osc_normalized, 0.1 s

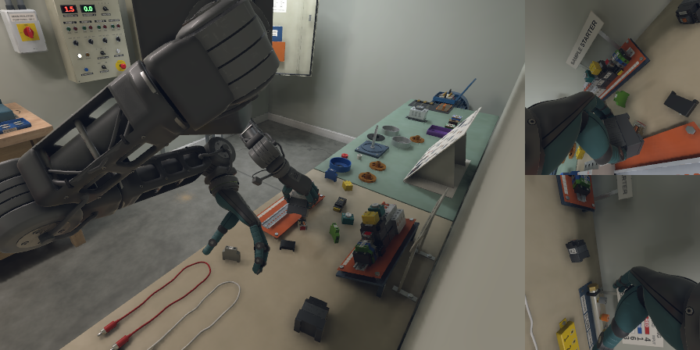R 34 -193 214, -34 -61 -72, 89 -45 -4, 96, tips 15 -12 123, 21 106 124, 4 106 125, -13 107 122. L 254 148 96, 17 31 -94, -89 46 -1, 52, tips 16 -14 125, 21 -81 125, 4 -81 125, -13 -81 121. Base. Camera 40 -648 687, 10 85 -51, 99 -10 2

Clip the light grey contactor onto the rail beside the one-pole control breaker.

[0.000, 0.000, 0.000, 0.000, 0.000, 0.000, -1.00, 0.000, 0.000, 0.000, 0.000, 0.000, 0.000, 0.000, 0.000, 0.000, 0.000, 0.000, 0.000, -0.023, 0.091, 0.008, 0.130, -0.088, -0.083, 0.22, 0.000, 0.000, 0.000, 0.000, 0.000, 0.000, 0.000, 0.000, 0.000, 0.000, 0.000, 0.000, 0.000, 0.000, 0.000]
